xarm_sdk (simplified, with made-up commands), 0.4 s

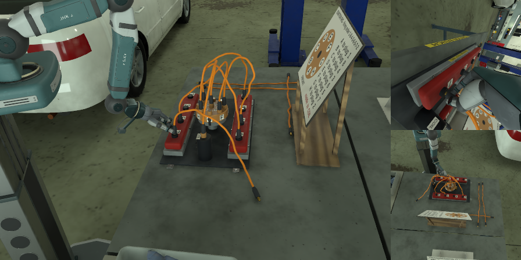R 498 44 945, 70 -48 -52, 42 87 -24, 2, tips 18 34 124, 16 58 126, 7 45 63. Base. Camera 389 -1073 1660, 14 82 -55, 97 -22 -7
arm.set_servo_cartesian([498.2, 44.4, 944.9, -155.3, 55.1, 174.8])
arm.set_gripper_position(21)
arm.move_thumb(18.3, 34.4, 124.3)
arm.move_index(15.6, 58.3, 126.4)
arm.move_middle(6.6, 45.1, 63.0)
base.move(0.0, 0.0, 0.0)

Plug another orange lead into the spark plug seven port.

arm.set_servo_cartesian([498.2, 42.3, 934.8, -155.0, 54.5, 175.0])
arm.set_gripper_position(1)
arm.move_thumb(18.3, 63.4, 111.3)
arm.move_index(21.6, 26.0, 110.4)
arm.move_middle(6.6, 45.2, 63.0)
